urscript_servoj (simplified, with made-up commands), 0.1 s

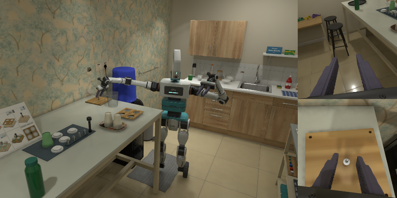R joints 133 75 -123 54 -123 102 83, 323 -806 1135, -24 -52 -82, -91 42 0, 42. L joints 76 62 -22 109 -98 81 15, 539 292 1339, 83 -38 -41, -42 -91 0, 42. Torso joints 395. Base. Camera 2339 326 1920, -91 -25 -34, -27 96 2
right: servoj([2.3298, 1.3151, -2.1497, 0.9487, -2.1448, 1.7733, 1.4445])
right: rq_move(172)
left: servoj([1.3261, 1.0895, -0.3919, 1.9020, -1.7071, 1.4149, 0.2591])
left: rq_move(171)
set_torso([0.395])
set_base([0.000, 0.000, 0.0000])

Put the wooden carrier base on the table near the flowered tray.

right: servoj([2.2975, 1.3631, -2.1468, 0.9966, -2.1422, 1.7352, 1.4751])
left: servoj([1.3247, 1.0910, -0.3907, 1.9023, -1.7062, 1.4142, 0.2587])
set_base([0.000, 0.000, -0.0002])
